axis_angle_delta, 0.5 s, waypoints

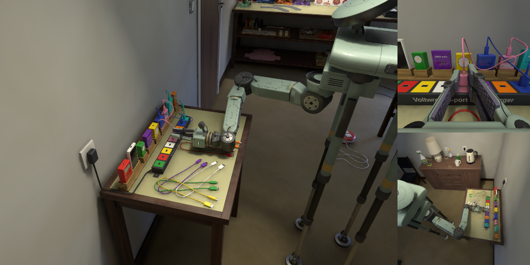R 775 318 63, 98 18 -2, 18 -98 0, 16. Base. Camera 200 1275 872, 35 -73 -58, -90 -43 0

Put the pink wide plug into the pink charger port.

position: 0.1 0.0 -1.7; rotation: -0.23 0.97 0.10 0.8; gripper: 0.0
base: 0.0 0.0 0.0
